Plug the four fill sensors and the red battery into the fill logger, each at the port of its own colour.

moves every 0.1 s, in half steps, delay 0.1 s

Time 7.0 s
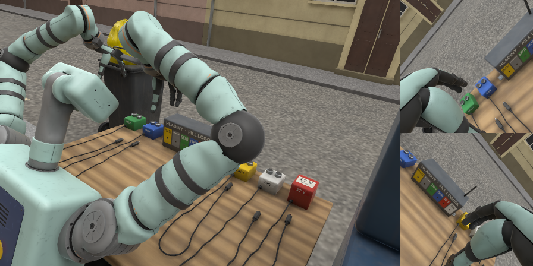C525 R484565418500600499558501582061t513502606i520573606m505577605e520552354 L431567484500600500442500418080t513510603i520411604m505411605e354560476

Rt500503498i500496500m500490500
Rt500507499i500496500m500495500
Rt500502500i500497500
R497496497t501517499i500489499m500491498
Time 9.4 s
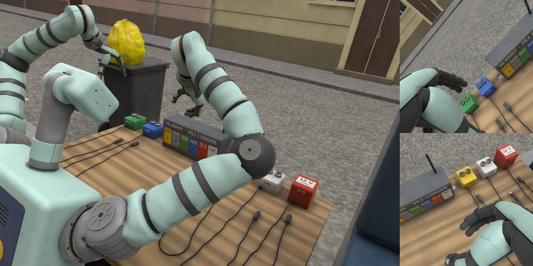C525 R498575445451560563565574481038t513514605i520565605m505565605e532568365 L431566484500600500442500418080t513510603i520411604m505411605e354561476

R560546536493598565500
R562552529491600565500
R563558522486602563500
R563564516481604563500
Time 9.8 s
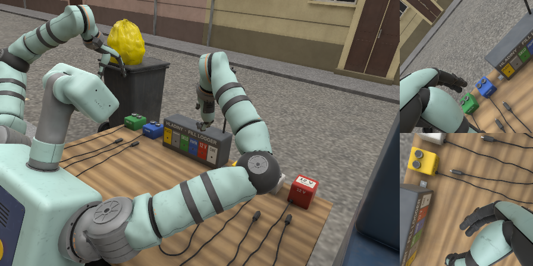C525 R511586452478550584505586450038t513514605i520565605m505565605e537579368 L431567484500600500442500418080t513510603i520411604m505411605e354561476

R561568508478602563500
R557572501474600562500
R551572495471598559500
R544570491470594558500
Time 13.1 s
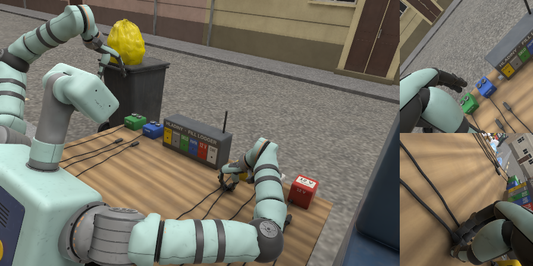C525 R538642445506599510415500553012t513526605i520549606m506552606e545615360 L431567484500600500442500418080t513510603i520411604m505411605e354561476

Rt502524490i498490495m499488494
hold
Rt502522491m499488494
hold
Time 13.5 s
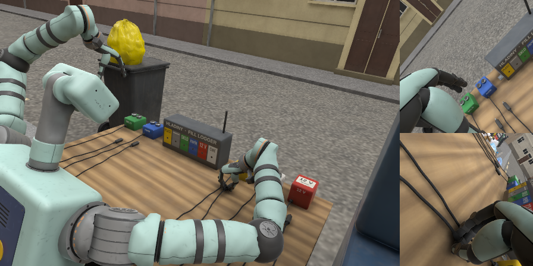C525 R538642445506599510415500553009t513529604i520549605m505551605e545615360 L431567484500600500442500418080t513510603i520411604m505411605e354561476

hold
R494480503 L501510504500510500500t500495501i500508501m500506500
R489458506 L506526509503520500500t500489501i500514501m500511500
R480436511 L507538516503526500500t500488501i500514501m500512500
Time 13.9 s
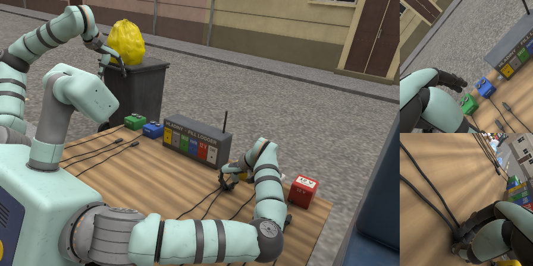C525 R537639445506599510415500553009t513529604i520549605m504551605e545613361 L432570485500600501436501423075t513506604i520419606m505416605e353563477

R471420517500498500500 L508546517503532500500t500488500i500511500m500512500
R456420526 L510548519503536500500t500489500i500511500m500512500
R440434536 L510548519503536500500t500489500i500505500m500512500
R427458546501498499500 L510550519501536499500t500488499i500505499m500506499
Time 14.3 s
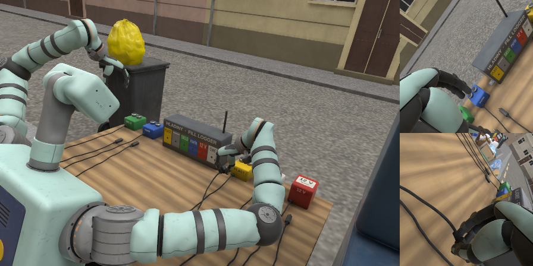C525 R530624450506599510415500553009t513529604i520549605m504551605e543606370 L434579489499600503421501439050t513493605i520431606m505429605e350572482

R420480553t501521491e482504568 L510550519501536499500t500499500i500502500m500501500
R417492555e478512569 L511550517503536500500t500501500i500501500m500501500
R416496554 L511548517503534500500t501485497i500509499m500510498
R414498553500498500500 L511548517503534500500t500498500i500501500m500502500
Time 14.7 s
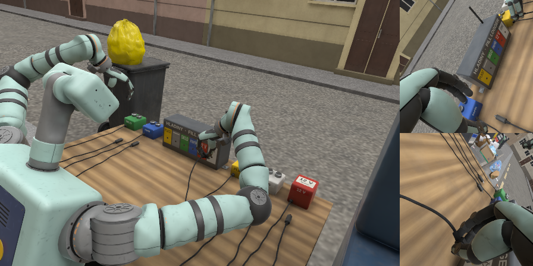C525 R510621463507599510415501552008t513529604i520549605m504551605e538607384 L437592494501600505406502466037t513486604i520436605m505435605e348580485

R416498554 L511550517503536500500t500490498i500505499m500504499
R416498554503498500500 L511550517503536500500t499507501i500496500m500496501
R416498554 L510550516503536500500
R417498553 L511550514504536499500
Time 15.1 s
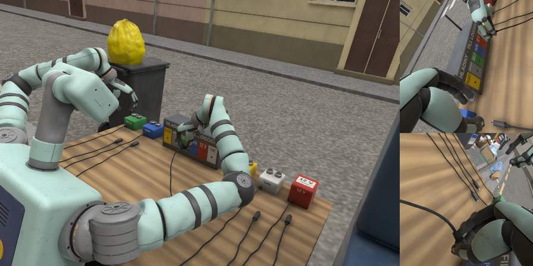C525 R491621475507599511414501551008t513529604i520549605m504551605e530606398 L440604499502600506400502493035t512484604i520436605m505436605e348586487

R417496553501498501500 L511550514504536499500
R417498553t500521492i498489496 L510550513504536501500
R422506554 L510550513504534501500
R443526550503500500500 L511552511503534500500
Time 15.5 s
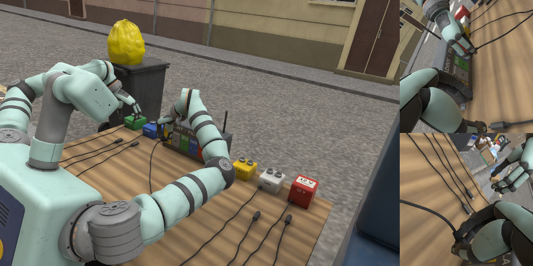C525 R475621486507599510413501550009t513529604i519549605m504551605e518605411 L442614502503600508401502517039t512486604i520435605m505435605e350593490

R468544545 L508552511503536500500
R498542538 L508550509504536501500
R518532530 L510548507504534501500
R521518521 L507542504503528500500e523524509
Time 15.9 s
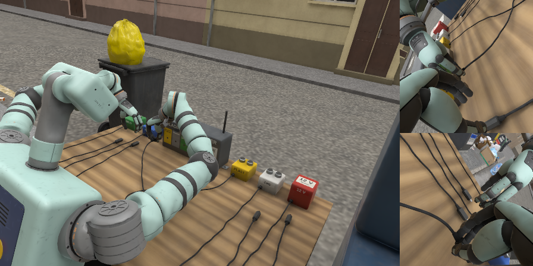C525 R470630496507599511413501550009t512529605i519549605m504551605e511608417 L444626505505599509409501542039t512486604i520435605m505435605e354601493

R515504513 L503534503503522500500
L500522500503516500500
L500514500503512500500
hold
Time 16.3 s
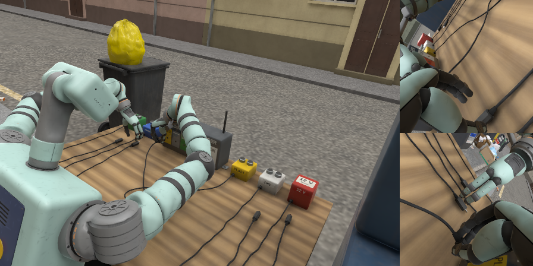C525 R472632499507599512413500550009t512529605i519549605m504551605e510608417 L444634506507599510418500557039t512486604i520435605m505435605e356603494

hold
R500498497
hold
hold
hold
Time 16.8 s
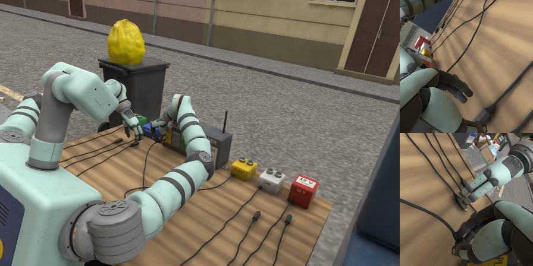C525 R472632499507599512413500550009t512529605i519549605m504551605e509608417 L444634507507599510418500557039t512486604i520435605m505435605e356604494

R501496496 L501496496
L502494493
R501496496 L500494494
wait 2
R501496499500498500500 L500496497
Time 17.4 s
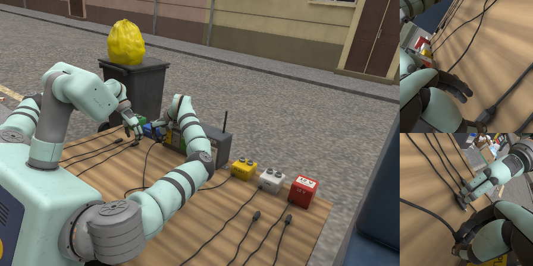C525 R472632499507599512413500550009t512529605i519549605m504551605e510608417 L445634506507599510418500557039t512486604i520435605m505435605e356603494

R504498501
R506498503500498500500
R504498501500498500500
R501498499500498500500
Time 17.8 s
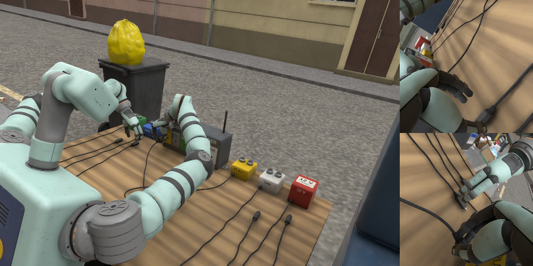C525 R473632500507599511412500548009t512529605i519549605m504551605e508607418 L445634506507599510418500557039t512486604i520435605m505435605e356603494

R500496497
Rt500522491m501488495
hold
hold
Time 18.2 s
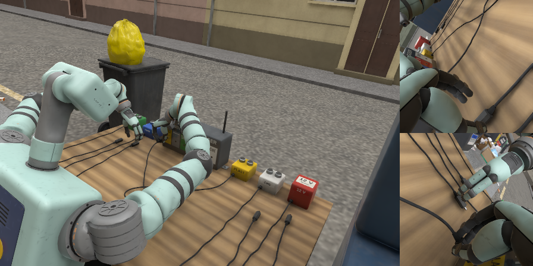C525 R473632501507599511412500548009t511529604i519548605m506551606e508607418 L445634506507599510418500557039t512486604i520435605m505435605e356603494

R501498496
R503498497t502516495i499494498m498491497
R503496500m498491496
R504496501m499490496
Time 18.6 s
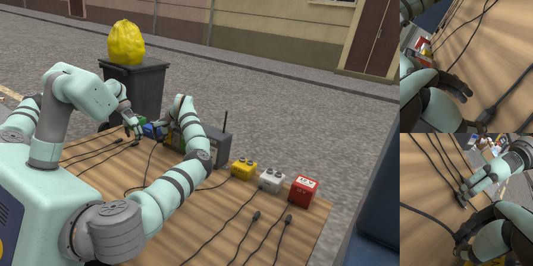C525 R474632501507599511412500548009t510529605i519548605m506552606e508607418 L445634506507599510418500557039t512486604i520435605m505435605e356603494

R508498503
R511498506t502518493i499492497m499489495
R514500506t502520492i499491496m498488494
R517502509t502522491i498490496m498487494
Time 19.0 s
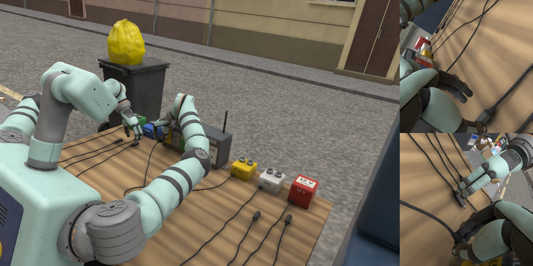C525 R474632501506599511412500547009t512529605i521549605m506552606e506606419 L444634506507599510418500557039t512486604i520435605m505435605e356603494

R520502512m499486493
R522504514t502521491
R525504514
R527506516
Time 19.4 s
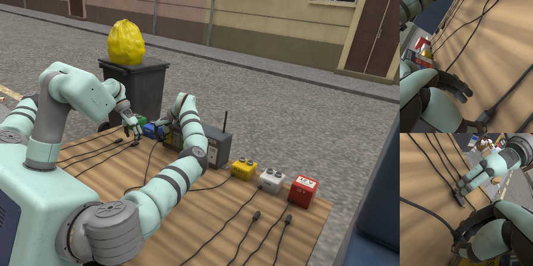C525 R475631502506599511411500547009t515531604i522552606m507554607e505606420 L444633505507599510418500557039t512486604i520435605m505435605e357604494

R527506516
Rm497487494
Rt501511495i498491497m499495498 L497492494500500500500
Rt501509496i499494498m499496499
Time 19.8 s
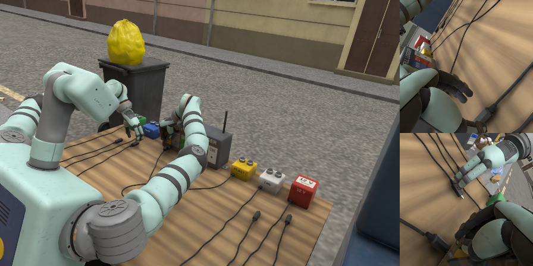C525 R479633506506599511412500548000t513540601i519545604m505544602e504605420 L445635507507599510418500557039t512486604i520435605m505435605e357603494

Rt499491504i501502501m501503503
Rt499495503i501498501m500500502
Rt499497503m501499502
Rt500501501i500496500m500497500
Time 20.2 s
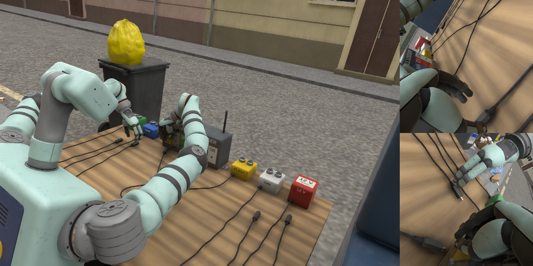C525 R479633505507599511412500548000t513535604i520545605m505544605e504605420 L445634506507599510418500557039t512486604i520435605m505435605e356603494

Rt501504499i499498499m500498499
Rt501512496i498494498m499494497
R500496492t501507497i499498499m500498498
R500498489t500494500i501508501m500508501
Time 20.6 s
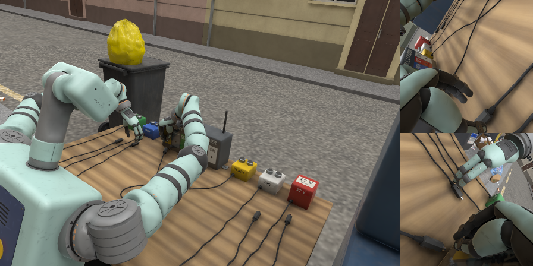C525 R478632504507599511412500548000t513537604i520543605m505543605e505605420 L444634506507599510418500557039t512486604i520435605m505435605e356603494

R500500486503498500500t500482501i501515501m500517501
R499500482t500480501i501515501m500517501
R499500479501496499500i500513500m500513500
R499504479503496497500t500492500i499507499m500506500
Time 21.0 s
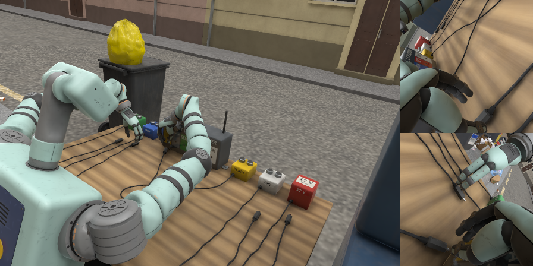C525 R478633502507599513412500547024t513522605i521557606m505558605e509607418 L445634506507599510418500557039t512486604i520435605m505435605e356603494

R500508480
R502512482503498500500
R502512484
R499512487501498501500
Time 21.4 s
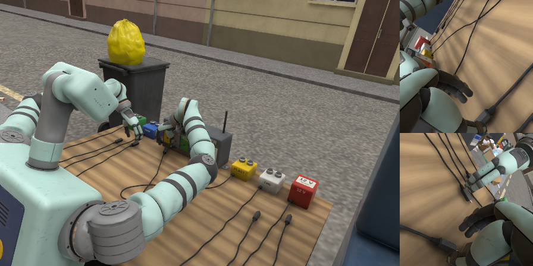C525 R479636499508599515411500545033t513517605i520562605m505562605e513610415 L444634506507599510418500557039t512486604i520435605m505435605e356603494

R497508489500498500500
R499506490501498499500
R502502493
hold
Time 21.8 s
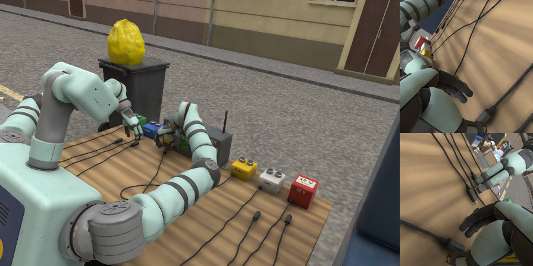C525 R478638497508598516410500544033t513516605i520562605m505562605e514612414 L444634506507599510418500557039t512486604i520435605m505435605e356603494

hold
hold
R499508496t500505500i500497500m500496500
R500516497499500501500t500506500i500496500m500495500
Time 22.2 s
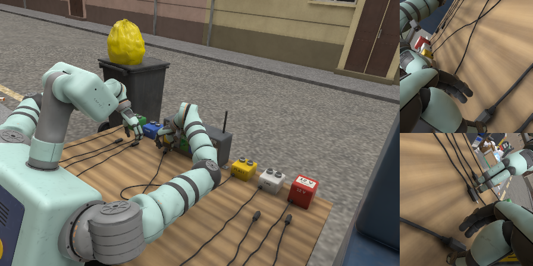C525 R479639497508598516410500544032t513517605i520562605m505562605e515613414 L444634506507599510418500557039t512486604i520435605m505435605e356603494

R500516497t500506500i500496500m500495500
R500514497t500505500i500496500m500495500
R500508497t500505500i500496500m500495500
R500502497t500504500i500496500m500494500
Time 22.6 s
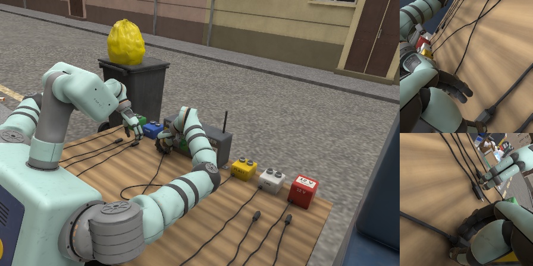C525 R478642497507599515410500544019t513524605i520556605m505555606e514615414 L445634506507599510418500557039t512486604i520435605m505435605e356603494

Rt500505500i500496500m500494500
Rt500500499i500496500m500500499
R501500496i500495500
Ri500495500m500501499
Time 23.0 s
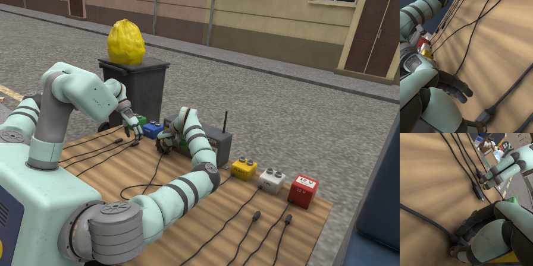C525 R478642497507599515410500544016t513525604i520554605m505554605e514615414 L444634506507599510418500557039t512486604i520435605m505435605e356603494

Ri500495500
Rt500499500i500494500
Ri500494499
Ri500493499
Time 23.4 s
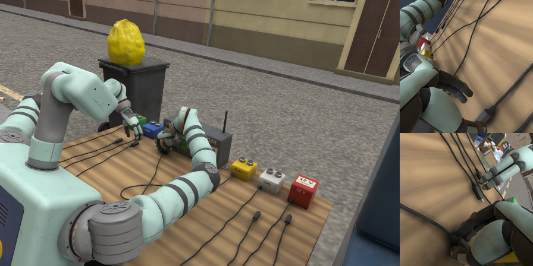C525 R478642497507599515410499544016t513523604i520549606m505554605e514615414 L444634506507599510418500557039t512486604i520435605m505435605e356603494

Rt500504500i500496499m500498500
Rt501513497i499494498m500494498
Rt502521493i498491496m499491496
Rt503521492i497489495
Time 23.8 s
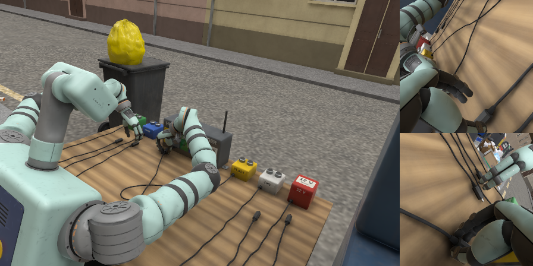C525 R478642497507599515410499544011t513526604i521548606m505552604e514615414 L444634506507599510418500557039t512486604i520435605m505435605e356603494

Rt503521492i497487495m499491496
Rt502518493
hold
hold
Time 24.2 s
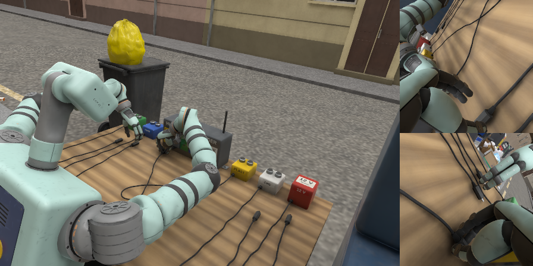C525 R478642497507599515410499544008t513528603i520547606m504551604e514615414 L444634506507599510418500557039t512486604i520435605m505435605e356603494

R500492494
R497482491501502499500
R489466494503508497500t502514495i498490496m501495498
R477456500503514497500t501512496i498491496
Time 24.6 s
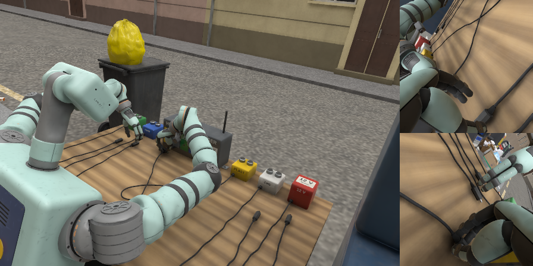C525 R478639497508598516411500546009t513528604i521547606m505551604e515613413 L445634506507599510418500557039t512486604i520435605m505435605e356603494

R476460507503514497500
R479470510503512497500t502513496
R487482510503508500500
R491488506503504500500
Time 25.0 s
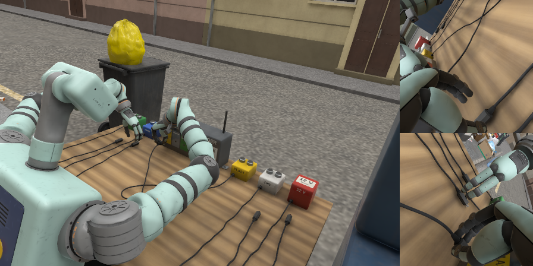C525 R473633500511598517416500554009t512527604i521546605m506551604e512609415 L444634506507599510418500557039t512486604i520435605m505435605e356603494

hold
R497496497500502500500
hold
hold
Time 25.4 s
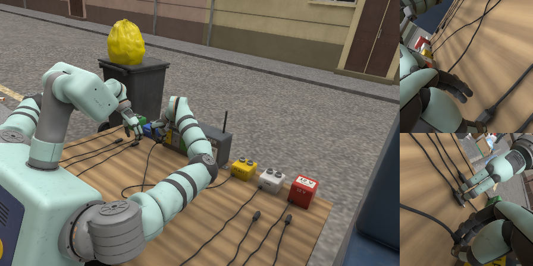C525 R472632500512598517417500555009t512527604i521546605m506551604e512609416 L445634506507599510418500557039t512486604i520435605m505435605e356603494

R503496497
R504496499501502499500
R504494499
R503494500501502499500
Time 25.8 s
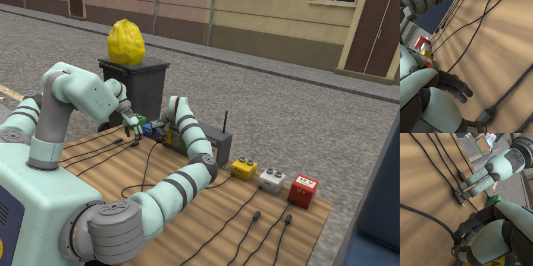C525 R473632500513598517417501556009t512527604i521546605m506551604e512609416 L445634506507599510418500557039t512486604i520435605m505435605e356603494

hold
Rt504514495i497492497
hold
hold
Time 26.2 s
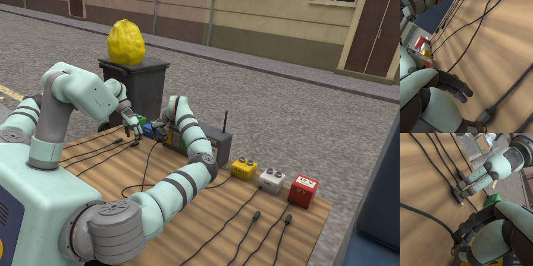C525 R473632501513598517417501556009t514527604i520547606m506550604e512608416 L445634506507599510418500557039t512486604i520435605m505435605e356603494

Rm499496499
hold
R500498497499498501500
R500498497496494504500
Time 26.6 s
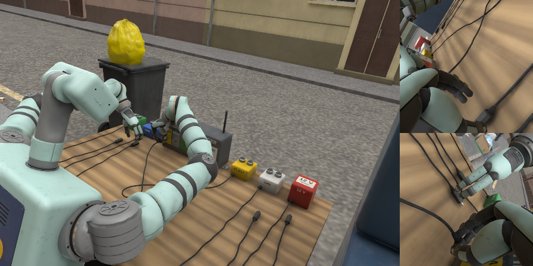C525 R473632501512598517417501556009t514528604i520548606m505550604e512608416 L445634506507599510418500557039t512486604i520435605m505435605e356603494

R500496497496492504500
hold
Rt501513496
hold
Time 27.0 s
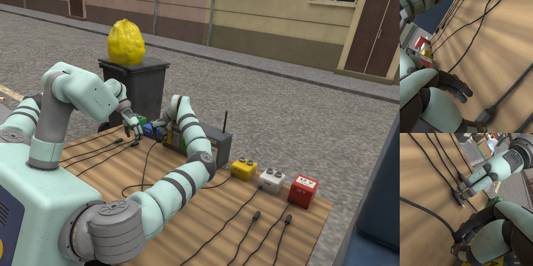C525 R473632501510598515415500553009t514528604i520548606m505550604e511608417 L445634506507599510418500557039t512486604i520435605m505435605e356603494

hold
R503496497500496500500
R504496499501492499500
R503498500
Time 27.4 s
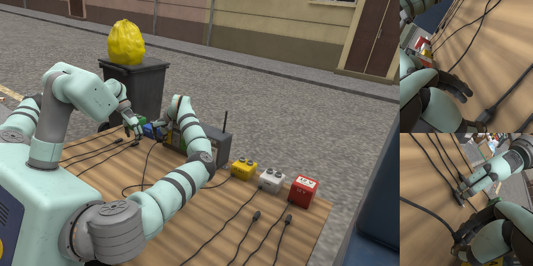C525 R474632501510598516414501550009t513527604i520548606m505550605e510608417 L445634506507599510418500557039t512486604i520435605m505435605e356603494

R501498501
R504496501
R506496500
R506498500t501515494i498489496m500495498
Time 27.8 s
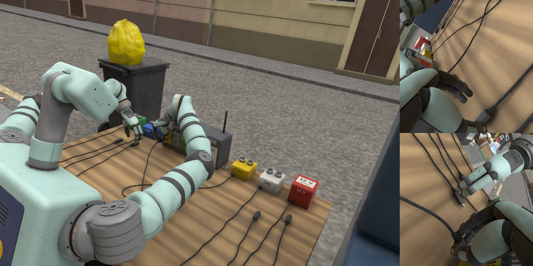C525 R474632502510598516413501550009t514528604i520548606m505550605e509607417 L444634506507599510418500557039t512486604i520435605m505435605e356603494

R503498500t501517493i498488495m500494497
Rt501519492i497487495m500493497
hold
hold
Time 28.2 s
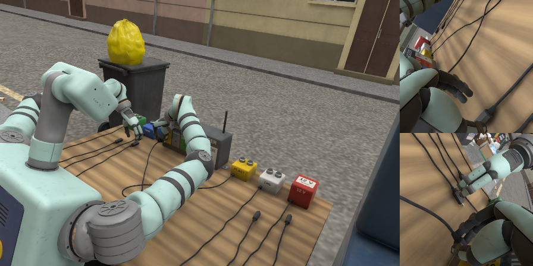C525 R474632502510598516413501550008t514528603i520548606m505550604e509607417 L444634506507599510418500557039t512486604i520435605m505435605e356603494

R506498500t501518493
R508498500
R510498502
R510498504
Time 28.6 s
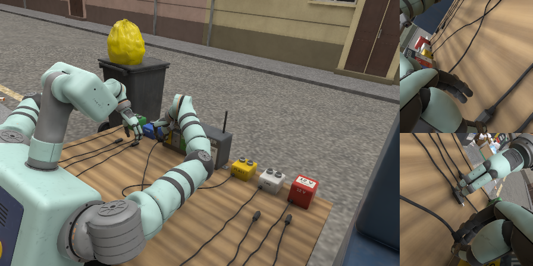C525 R475632502510598516413501550008t514529603i520548606m505551605e509607418 L444634506507599510418500557039t512486604i520435605m505435605e356603494

R508498503
hold
hold
R511498503
R513498504
